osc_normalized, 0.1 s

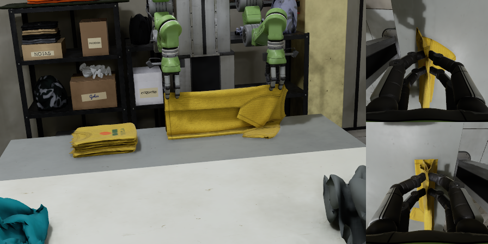R 354 -205 169, -6 0 -100, -100 0 6, 0, tips 18 -7 147, 18 9 147, -18 8 147, -18 -8 147. L 354 198 170, -5 0 -100, 100 1 -5, 0, tips 19 7 147, 18 -9 147, -18 -6 147, -18 11 147. Base. Camera 2211 -393 628, -95 11 -29, 13 99 -5

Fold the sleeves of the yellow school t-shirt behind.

[0.041, 0.000, -0.011, 0.004, 0.016, 0.001, 1.00, 0.000, 0.000, 0.000, 0.000, 0.000, 0.000, 0.000, 0.000, 0.000, 0.000, 0.000, 0.000, 0.039, 0.001, -0.011, -0.007, 0.015, 0.000, 1.00, 0.000, 0.000, 0.000, 0.000, 0.000, 0.000, 0.000, 0.000, 0.000, 0.000, 0.000, 0.000, 0.000, 0.000, 0.000]
